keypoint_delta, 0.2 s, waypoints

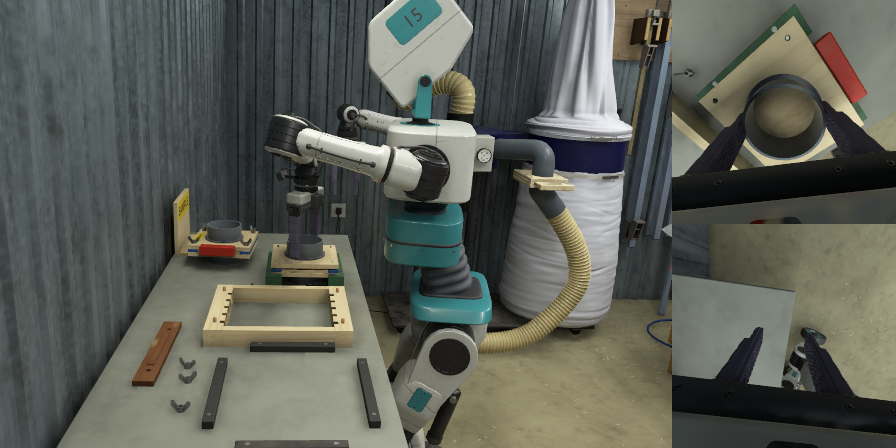R 48 438 1983, 0 100 0, 100 0 6, 60. L -67 518 1592, 1 100 0, 44 0 90, 101. Base. Camera 608, 1 27 96, 100 -4 0

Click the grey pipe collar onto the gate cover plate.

R500500500500501500500501500 L499502499511499521493501483 B500500500
